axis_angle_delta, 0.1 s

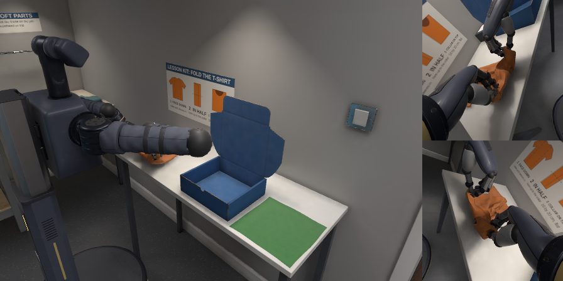R 377 -79 893, 6 7 -100, 72 69 10, 2, tips 16 43 122, 21 60 125, 4 59 125, -13 54 122, -28 56 109. L 365 58 895, 7 -7 -100, -72 69 -10, 0, tips 18 -46 121, 23 -59 125, 4 -56 124, -12 -54 121, -28 -56 109. Base. Camera -269 -1077 1549, 64 63 -44, 70 -71 1

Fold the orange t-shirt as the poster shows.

right position: -0.4 -0.1 -1.5; rotation: -0.49 0.87 0.07 0.1; gripper: 0.0; thumb: 0.3 2.6 -1.4; index: -0.1 -1.9 -0.8; middle: 0.0 -1.0 -0.4; ring: 0.0 0.0 0.0; little: 0.0 0.0 0.0
left position: -0.4 -0.1 -1.5; rotation: 0.33 0.81 -0.48 0.1; thumb: 0.2 -2.4 -1.4; index: -0.4 1.8 -0.7; middle: 0.0 0.6 -0.3; ring: 0.0 -0.1 0.0; little: 0.0 0.0 0.0
base: 0.0 0.0 0.0
